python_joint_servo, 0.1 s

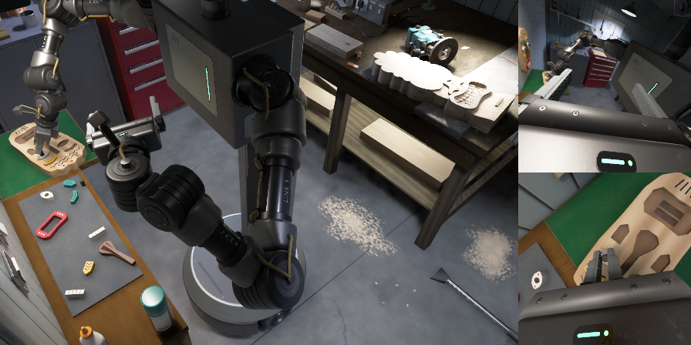R joints 78 62 -118 101 -33 -37 -40, 519 -484 71, 46 -19 -87, -38 -92 0, 12. L joints 56 47 -21 126 -50 47 -83, 359 131 549, -35 -94 -7, -93 34 12, 110. Torso joints 816. Base. Camera 534 790 1056, -42 -53 -74, -79 61 0
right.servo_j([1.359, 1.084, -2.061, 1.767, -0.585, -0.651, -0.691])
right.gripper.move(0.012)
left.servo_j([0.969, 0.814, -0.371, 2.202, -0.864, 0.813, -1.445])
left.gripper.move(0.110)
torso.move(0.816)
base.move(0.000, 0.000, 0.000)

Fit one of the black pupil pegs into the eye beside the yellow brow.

right.servo_j([1.341, 1.073, -2.064, 1.746, -0.562, -0.646, -0.702])
right.gripper.move(0.000)
left.servo_j([0.972, 0.811, -0.375, 2.198, -0.867, 0.812, -1.448])
